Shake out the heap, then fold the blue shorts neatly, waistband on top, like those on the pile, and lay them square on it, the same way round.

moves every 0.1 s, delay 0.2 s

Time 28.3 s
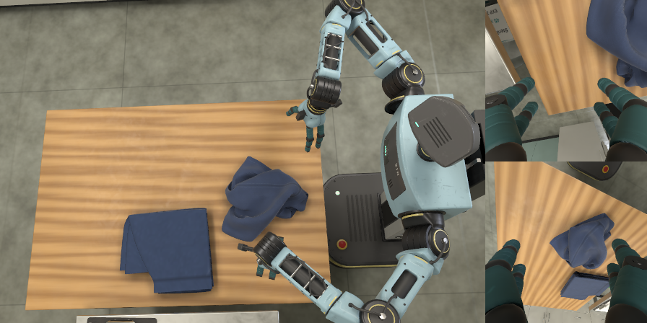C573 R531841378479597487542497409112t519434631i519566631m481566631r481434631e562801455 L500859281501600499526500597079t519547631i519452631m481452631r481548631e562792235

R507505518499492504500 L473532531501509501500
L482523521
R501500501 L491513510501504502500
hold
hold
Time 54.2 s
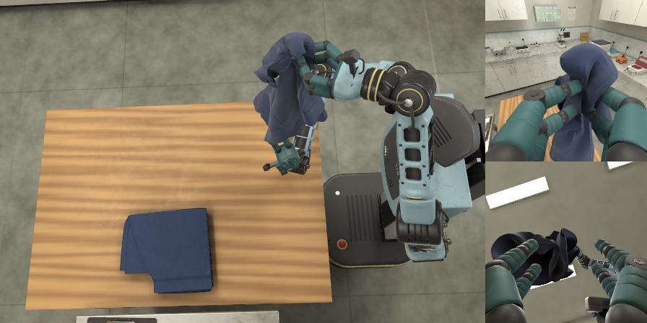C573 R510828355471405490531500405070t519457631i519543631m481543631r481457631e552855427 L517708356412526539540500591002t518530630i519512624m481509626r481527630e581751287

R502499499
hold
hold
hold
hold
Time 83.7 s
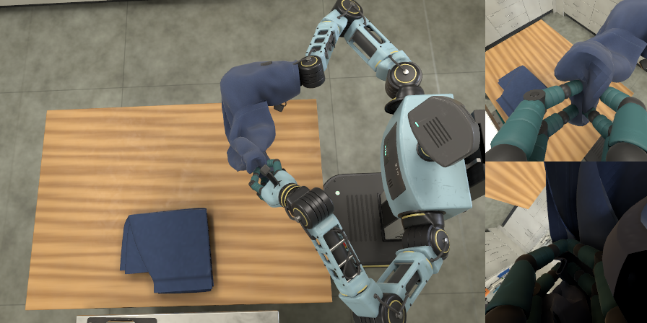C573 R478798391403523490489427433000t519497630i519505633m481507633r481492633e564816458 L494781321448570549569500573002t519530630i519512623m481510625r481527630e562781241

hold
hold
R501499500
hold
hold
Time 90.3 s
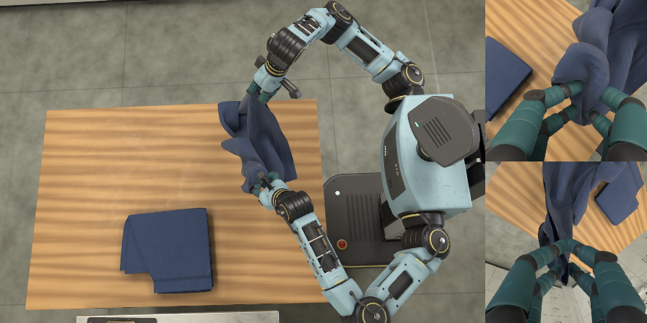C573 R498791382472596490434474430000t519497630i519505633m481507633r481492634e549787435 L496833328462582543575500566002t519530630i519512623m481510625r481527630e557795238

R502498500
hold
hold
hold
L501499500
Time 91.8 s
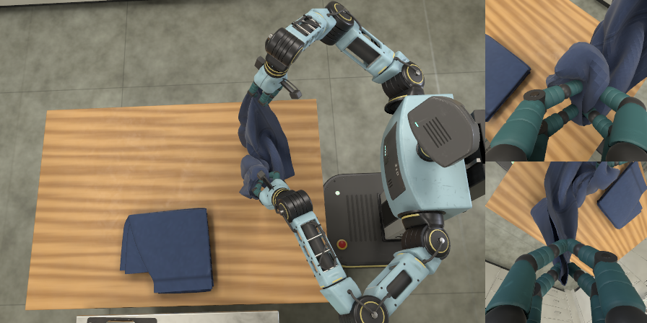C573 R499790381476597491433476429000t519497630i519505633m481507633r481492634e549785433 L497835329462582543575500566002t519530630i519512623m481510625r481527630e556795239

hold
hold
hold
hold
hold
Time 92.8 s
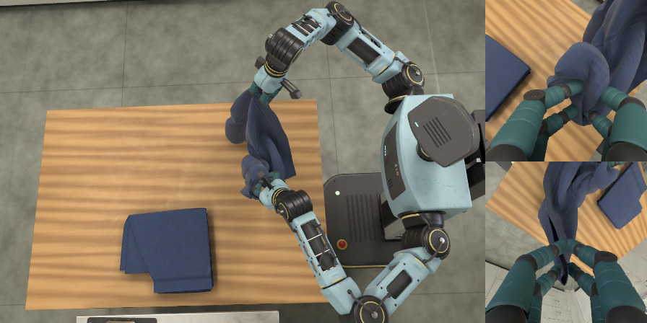C573 R499790381476597491433476429000t519497630i519505633m481507633r481492634e549785433 L497835329462582543575500566002t519530630i519512623m481510625r481527630e556795239

hold
hold
hold
hold
hold
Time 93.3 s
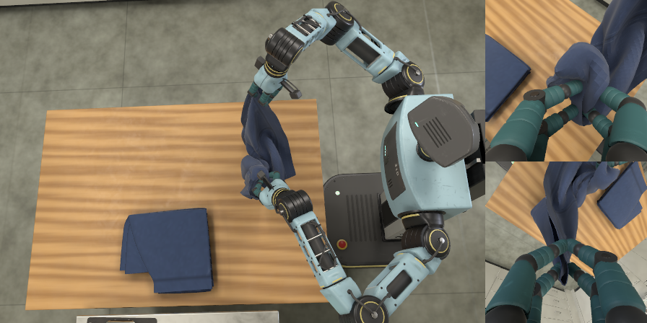C573 R499790381476597491433476429000t519497630i519505633m481507633r481492634e549785433 L497835329462582543575500566002t519530630i519512623m481510625r481527630e556795239

hold
hold
hold
hold
hold
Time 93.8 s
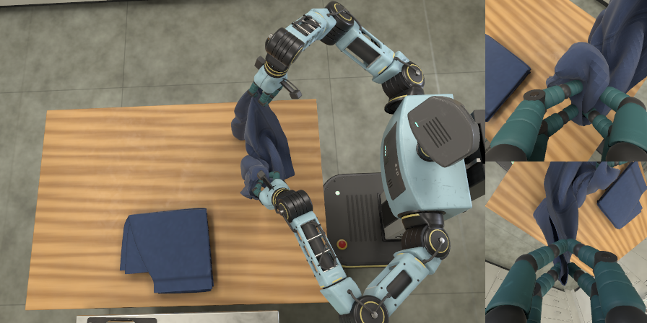C573 R499790381476597491433476429000t519497630i519505633m481507633r481492634e549785433 L497835329462582543575500566002t519530630i519512623m481510625r481527630e556795239

hold
hold
hold
hold
hold
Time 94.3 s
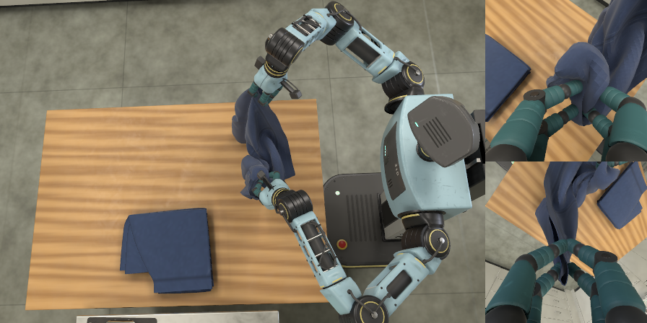C573 R499790381476597491433476429000t519497630i519505633m481507633r481492634e549785433 L497835329462582543575500566002t519530630i519512623m481510625r481527630e556795239

hold
hold
hold
hold
hold
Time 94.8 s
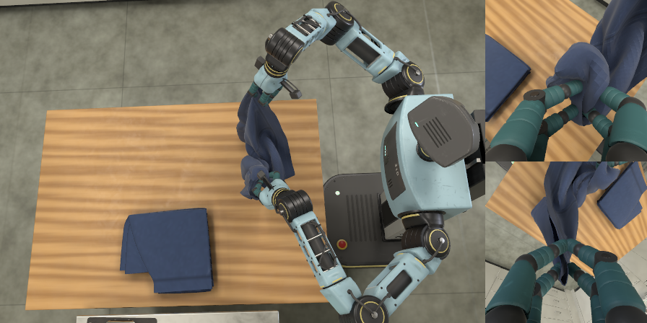C573 R499790381476597491433476429000t519497630i519505633m481507633r481492634e549785433 L497835329462582543575500566002t519530630i519512623m481510625r481527630e556795239

hold
hold
hold
hold
hold
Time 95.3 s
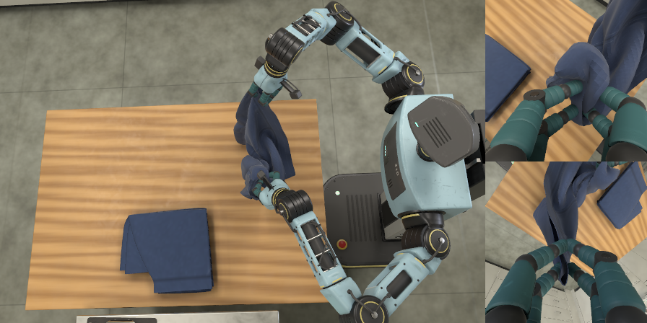C573 R499790381476597491433476429000t519497630i519505633m481507633r481492634e549785433 L497835329462582543575500566002t519530630i519512623m481510625r481527630e556795239

hold
hold
hold
hold
hold
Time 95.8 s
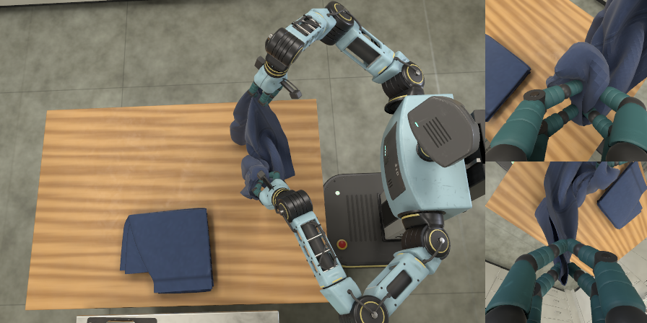C573 R499790381476597491433476429000t519497630i519505633m481507633r481492634e549785433 L497835329462582543575500566002t519530630i519512623m481510625r481527630e556795239

hold
hold
hold
hold
hold
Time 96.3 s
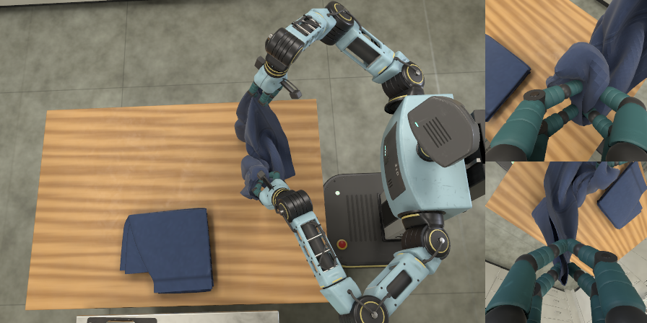C573 R499790381476597491433476429000t519497630i519505633m481507633r481492634e549785433 L497835329462582543575500566002t519530630i519512623m481510625r481527630e556795239

hold
hold
hold
hold
hold
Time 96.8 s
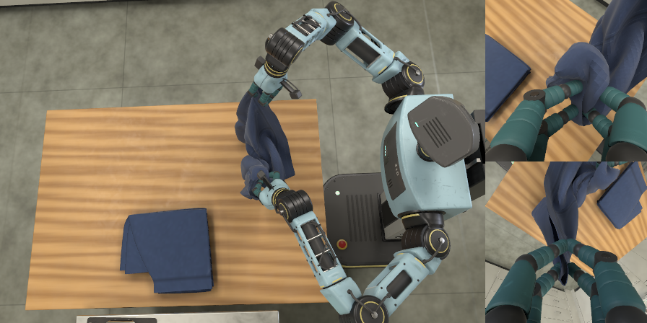C573 R499790381476597491433476429000t519497630i519505633m481507633r481492634e549785433 L497835329462582543575500566002t519530630i519512623m481510625r481527630e556795239

hold
hold
hold
hold
hold
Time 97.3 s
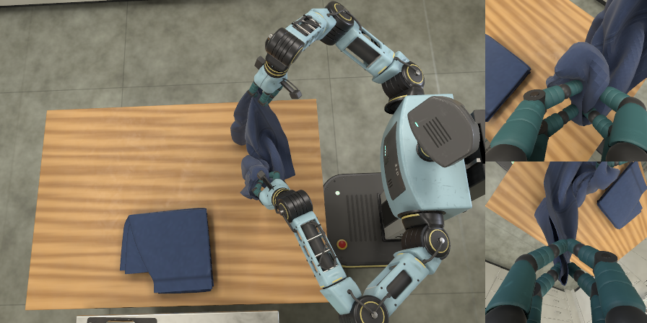C573 R499790381476597491433476429000t519497630i519505633m481507633r481492634e549785433 L497835329462582543575500566002t519530630i519512623m481510625r481527630e556795239

hold
hold
hold
hold
hold
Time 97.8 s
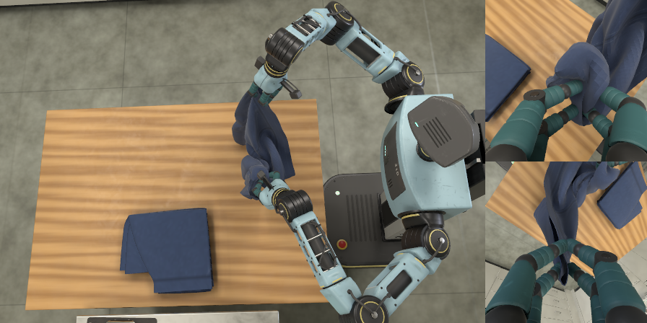C573 R499790381476597491433476429000t519497630i519505633m481507633r481492634e549785433 L497835329462582543575500566002t519530630i519512623m481510625r481527630e556795239

hold
hold
hold
hold
hold
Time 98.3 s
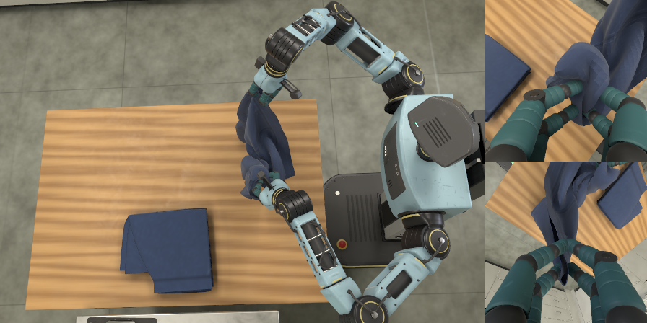C573 R499790381476597491433476429000t519497630i519505633m481507633r481492634e549785433 L497835329462582543575500566002t519530630i519512623m481510625r481527630e556795239

hold
hold
hold
hold
hold
hold
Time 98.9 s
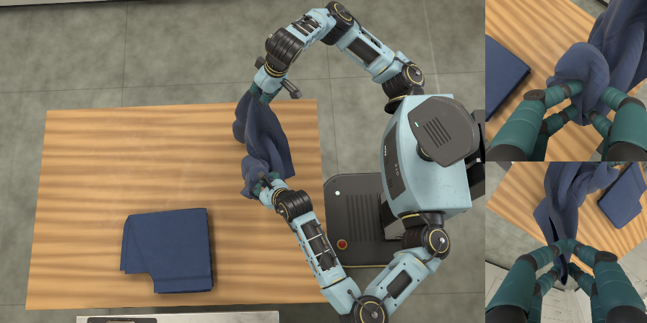C573 R499790381476597491433476429000t519497630i519505633m481507633r481492634e549785433 L497835329462582543575500566002t519530630i519512623m481510625r481527630e556795239

hold
hold
hold
hold
hold
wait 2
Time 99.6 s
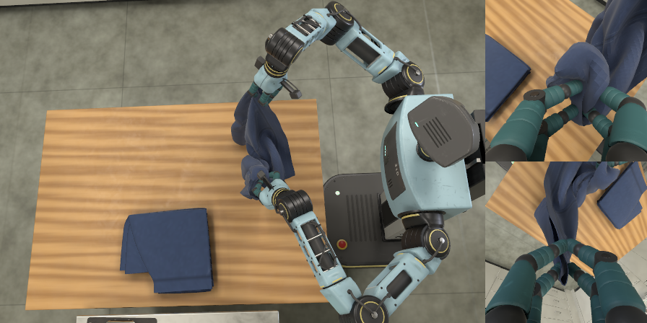C573 R499790381476597491433476429000t519497630i519505633m481507633r481492634e549785433 L497835329462582543575500566002t519530630i519512623m481510625r481527630e556795239

hold
hold
Lt500475492i500518484m500521481r500461481
Lt500490498i500492502m500494500r500481494
Lt500508501i500456509m500458507r500508501
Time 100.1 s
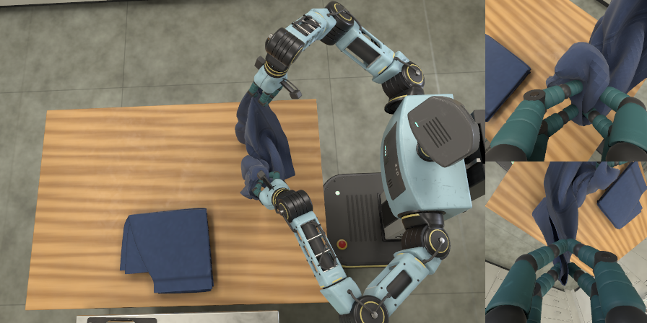C573 R499790381476597491433476429000t519497630i519505633m481507633r481492634e549785433 L497835329462582543575500566002t519530630i519512623m481510625r481527630e556795239

Lt500516501i500449508m500449506r500519501
Lt500521501i500448502m500449501r500526501
Lt500511501i500472499m500473499r500516500
Lt500503500i500488498m500489499r500506499
Lt500499500r500501500
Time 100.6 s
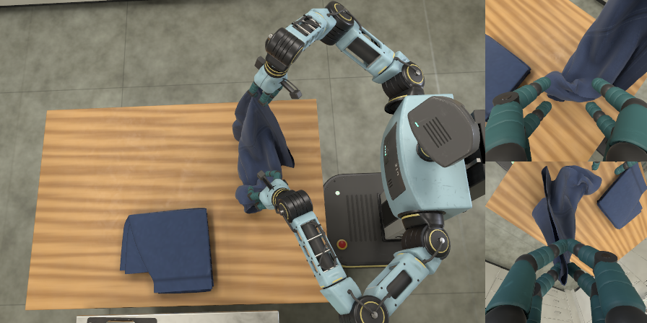C573 R499790381476597491433476429000t519497630i519505633m481506633r481491634e549785433 L497835329462582543575500566061t519543631i519466633m481465632r481540632e556795239

hold
Lm500501500
hold
hold
hold
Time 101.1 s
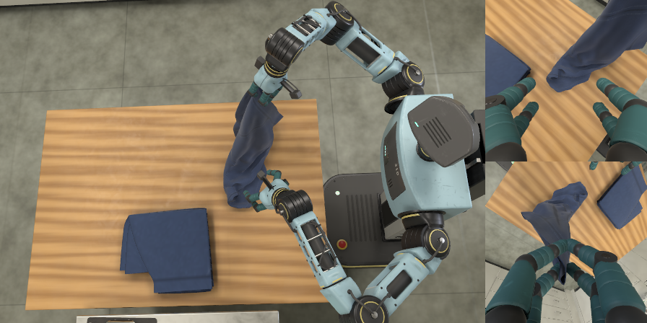C573 R499790381476597491433476429000t519497630i519505633m481507633r481492634e549785433 L497835329462582543575500566075t519546631i519454631m481454631r481546631e556795239

hold
hold
hold
hold
hold
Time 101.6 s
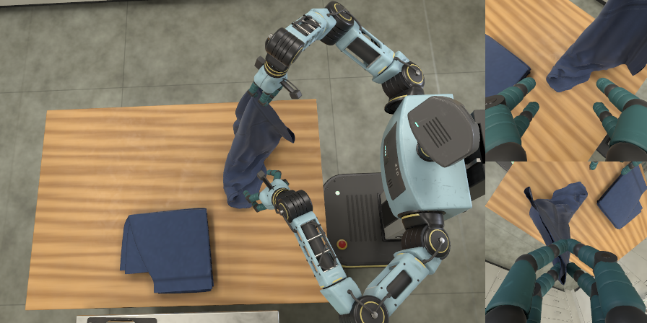C573 R499790381476597491433476429000t519497630i519505633m481507633r481492634e549785433 L497835329462582543575500566075t519546631i519454631m481454631r481546631e556795239

hold
R502496500498502501500 L504496497501500501500
R502492499496505502500e505495503 L507491494
R503486499492508504500e509491507 L511484489502501502500
R503482498490511506500e513489510 L514479485502502502500
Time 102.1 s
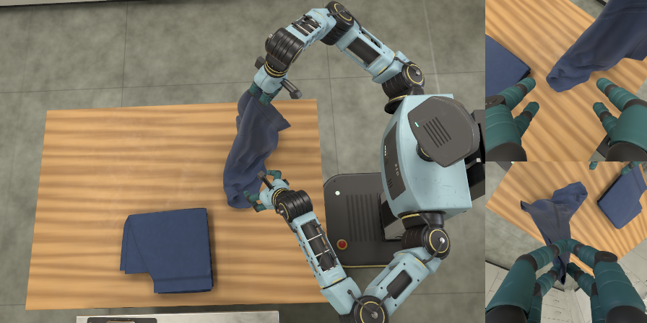C573 R498790381475596490433476430000t519497630i519505633m481507633r481492634e549785433 L497835328462582543575500566075t519546631i519454631m481454631r481546631e556795238

R503480498488513507500e514489511 L515478483502502502500
R503478498487514507500e512491510 L515479483502502502500
R503478497487514507500r500547460 L513481483503501502500
R502478497487514507500 L511485483503501502500
R502478497486513506500 L508490483503501502500
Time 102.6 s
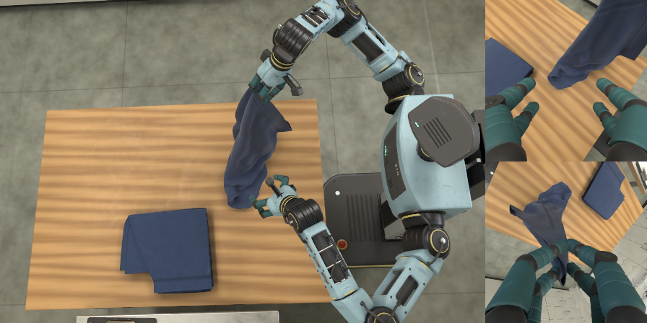C573 R499783380466592482426461445000t519497630i519505633m481507633r481492634e554781437 L502827322461579546577500564075t519546631i519454631m481454631r481546631e563796232

R502477497486513504500 L507494483503502503500
R503476497485512502500 L505498484504503503500
R502476497484511500500 L504499483506504504500
R502475496483511499500 L503501483507504505500
R502475496483511498500 L503502482507504505500
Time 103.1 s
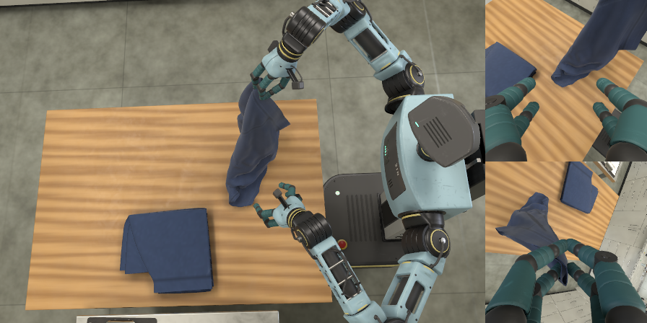C573 R499774378454584472421447470000t519497630i519505633m481507633r481492634e557779439 L505822315459575551578500563075t519546631i519454631m481454631r481546631e570799226

R502475496483510498500 L503503483507504505500
R502474496483510498500 L503502483507504505500
R502474496483510498500 L502502484506504505500
R502474496483511498500e505494499 L501503484506504505500
R503474496483511499500 L501504486507504505500
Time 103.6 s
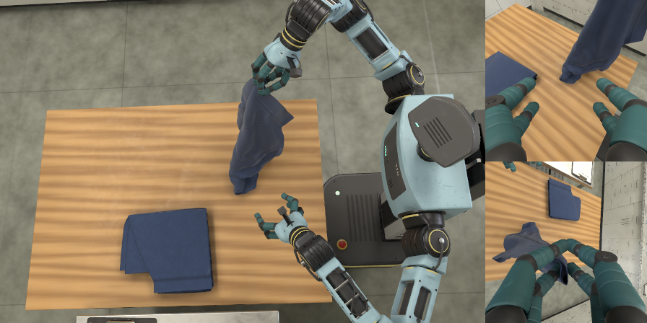C573 R499763376451577459417445497000t519497630i519505633m481507633r481492634e558778438 L505823308457566562582499558075t519546631i519454631m481454631r481546631e580805220

R503474496483510498500 L501504487507504505500
R503473496483509497500 L501504489507504505500
R502473496483508496500 L500504490507504505500
R502474496483507495500 L499505490508504505500
R503474496482505493500 L499506491509504506500
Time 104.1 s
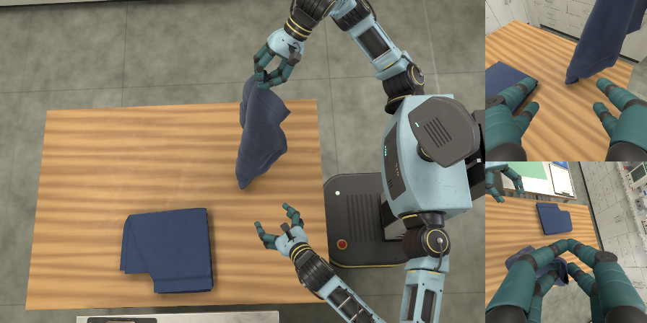C573 R499752374446567449417450523000t519497630i519505633m481507633r481492634e559776438 L505825302457557570585499552075t519546631i519454631m481454631r481546631e587810217

R504473496482504493500 L500508492510505505500
R505473496482504492500 L500508493510505505500
R505473496482504492500 L499509494510505505500
R505473496482504492500 L498510494509505506500
R505473495482504492500 L498511495509505505500
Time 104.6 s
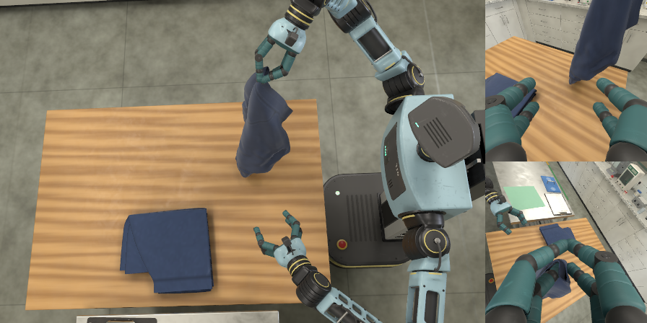C573 R499741371447557437415466541000t519497630i519505633m481506633r481491634e559773435 L504827298459543580589499546075t519546631i519454631m481454631r481546631e593813216

R506474496482504493500 L497511495509504505500
R505478496485503494500 L498509496508503504500
R504483497489502496500 L498507497506502504500
Rr500546460
hold
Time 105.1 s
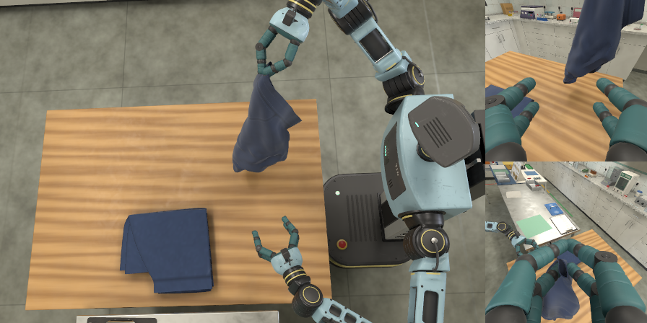C573 R501730369449545427415488552000t519497630i519505633m481506633r481492634e559772432 L503831296462529588591499540075t519546631i519454631m481454631r481546631e594815216

R502498500m500455461
hold
Rr500545461
L502499500
hold
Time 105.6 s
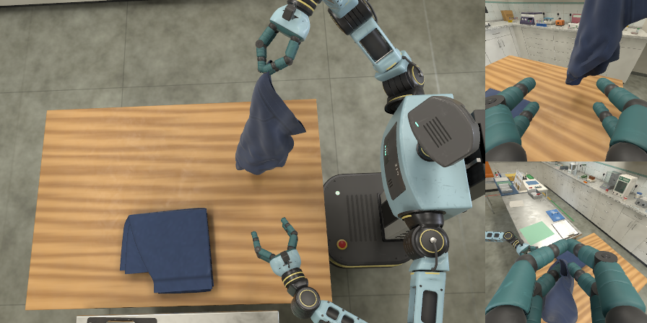C573 R501728369449542425416491553000t519497630i519505633m481508634r481493633e559771432 L502833296462526589592500539075t519546631i519454631m481454631r481546631e593815216

hold
R502499501 L502499502
R503499501499500500500
hold
hold
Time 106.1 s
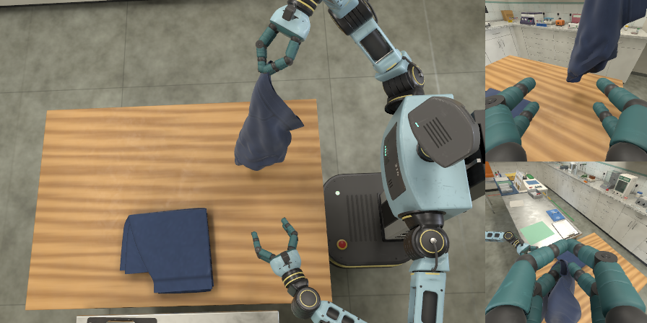C573 R501728369449543425416491553000t519497630i519505633m481508634r481494633e559771431 L502832296462526589592500540075t519546631i519454631m481454631r481546631e593815216

R501499500
hold
hold
hold
hold
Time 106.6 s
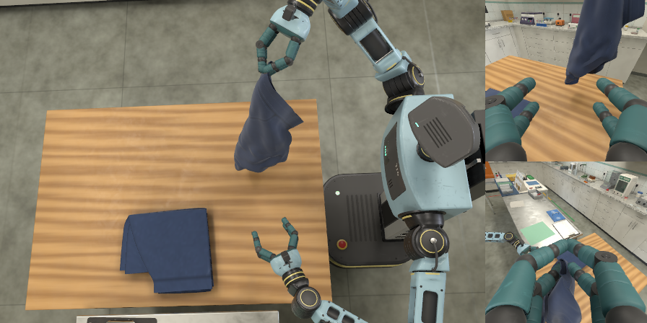C573 R501728369449542425415492553000t519497630i519505633m481508634r481493633e559771432 L502832296462526589592500540075t519546631i519454631m481454631r481546631e593815216

hold
hold
hold
hold
hold
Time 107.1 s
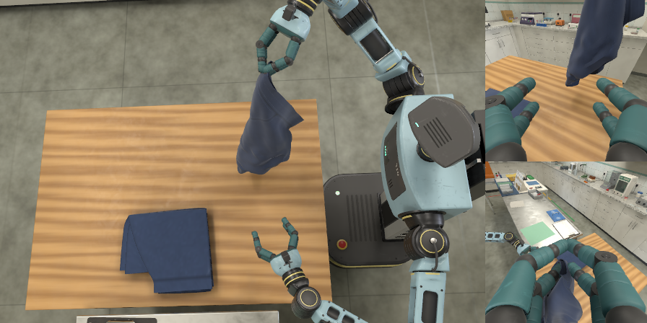C573 R501728369449542425416492553000t519497630i519505633m481507634r481493633e559771432 L502832296462526589592500540075t519546631i519454631m481454631r481546631e593815216

hold
hold
hold
hold
hold
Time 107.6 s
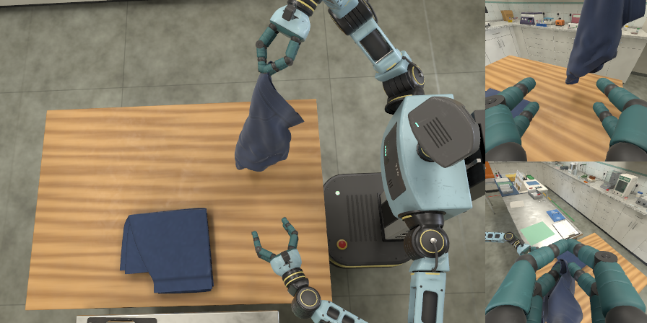C573 R501728369449542425416492553000t519497630i519505633m481507634r481493633e559771432 L502832296462526589592500540075t519546631i519454631m481454631r481546631e593815216

hold
hold
hold
hold
hold
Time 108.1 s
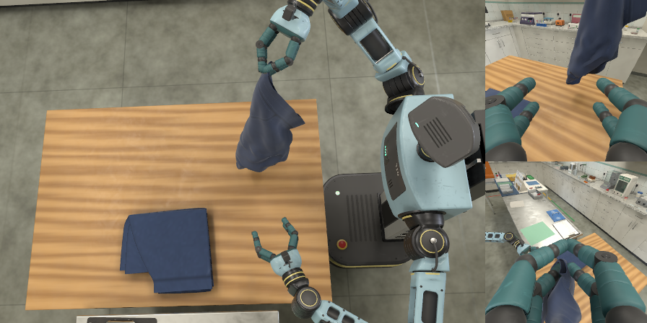C573 R501728369449542425416492553000t519497630i519505633m481507633r481493633e559771432 L502832296462526589592500540075t519546631i519454631m481454631r481546631e593815216

hold
hold
hold
hold
hold
hold
